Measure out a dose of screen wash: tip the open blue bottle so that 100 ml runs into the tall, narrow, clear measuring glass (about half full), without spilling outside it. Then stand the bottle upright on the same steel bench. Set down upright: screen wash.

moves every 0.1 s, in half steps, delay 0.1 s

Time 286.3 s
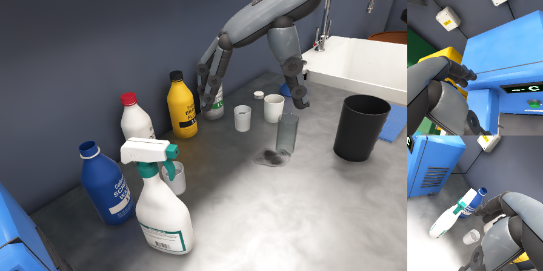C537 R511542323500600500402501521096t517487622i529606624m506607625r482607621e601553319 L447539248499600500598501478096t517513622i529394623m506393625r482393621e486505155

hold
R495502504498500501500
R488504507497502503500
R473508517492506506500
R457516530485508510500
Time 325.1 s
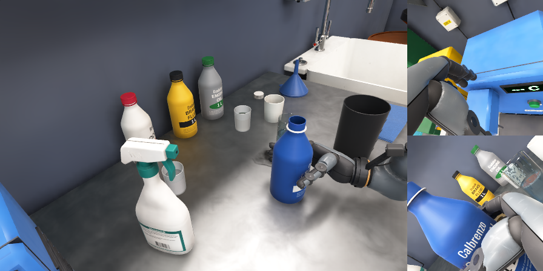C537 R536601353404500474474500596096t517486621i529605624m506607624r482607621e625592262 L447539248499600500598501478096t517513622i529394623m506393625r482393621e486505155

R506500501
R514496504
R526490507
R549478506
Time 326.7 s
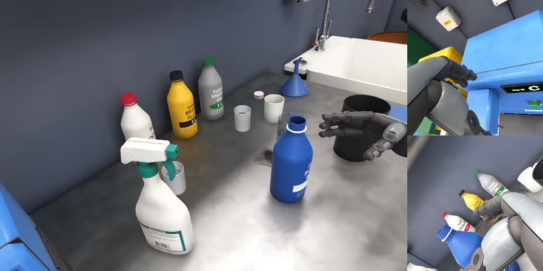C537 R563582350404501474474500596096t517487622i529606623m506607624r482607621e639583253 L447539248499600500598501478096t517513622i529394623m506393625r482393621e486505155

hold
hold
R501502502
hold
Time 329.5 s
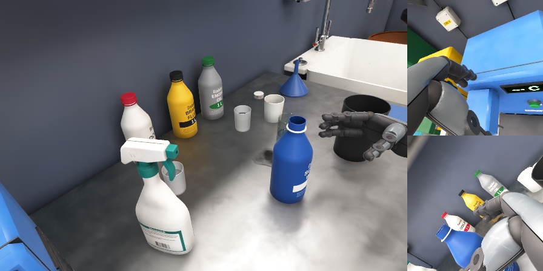C537 R563582350404501474474500596096t517487622i529606623m506607624r482607621e638583253 L447539248499600500598501478096t517513622i529394623m506393625r482393621e486505155

hold
hold
hold
hold
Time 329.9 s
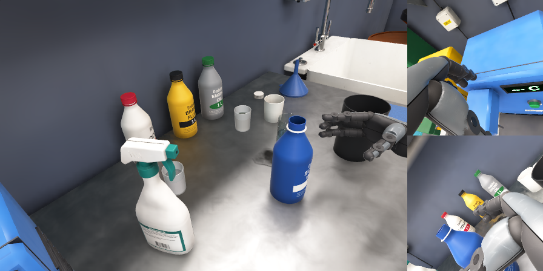C537 R563582350404501474474500596096t517487622i529606623m506607624r482607621e638583253 L447539248499600500598501478096t517513622i529394623m506393625r482393621e486505155

hold
hold
hold
hold
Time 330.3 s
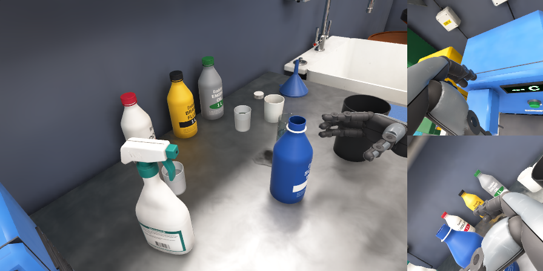C537 R563582350404501474474500596096t517487622i529606623m506607624r482607621e638583253 L447539248499600500598501478096t517513622i529394623m506393625r482393621e486505155

hold
hold
hold
hold
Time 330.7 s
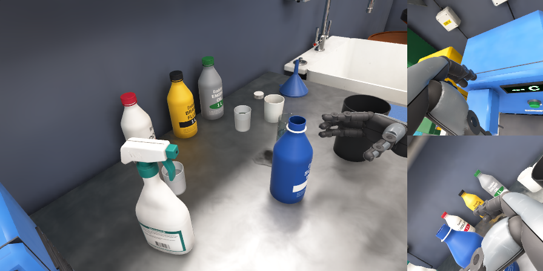C537 R563582350404501474474500596096t517487622i529606623m506607624r482607621e638583253 L447539248499600500598501478096t517513622i529394623m506393625r482393621e486505155

hold
hold
hold
hold
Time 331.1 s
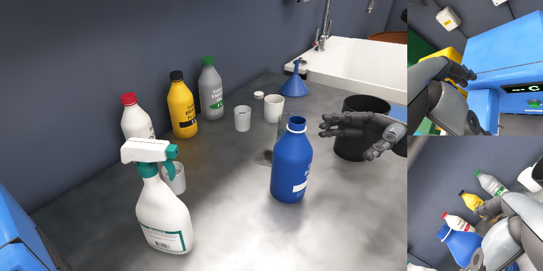C537 R563582350404501474474500596096t517487622i529606623m506607624r482607621e638583253 L447539248499600500598501478096t517513622i529394623m506393625r482393621e486505155

hold
hold
hold
hold
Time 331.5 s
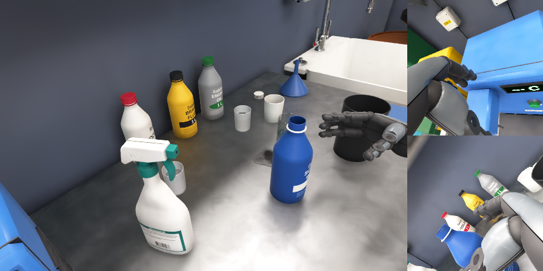C537 R563582350404501474474500596096t517487622i529606623m506607624r482607621e638583253 L447539248499600500598501478096t517513622i529394623m506393625r482393621e486505155

hold
hold
hold
hold
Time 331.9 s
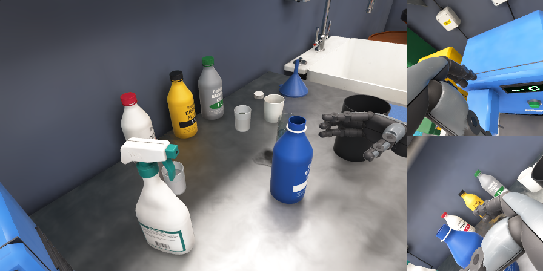C537 R563582350404501474474500596096t517487622i529606623m506607624r482607621e638583253 L447539248499600500598501478096t517513622i529394623m506393625r482393621e486505155

hold
hold
hold
hold
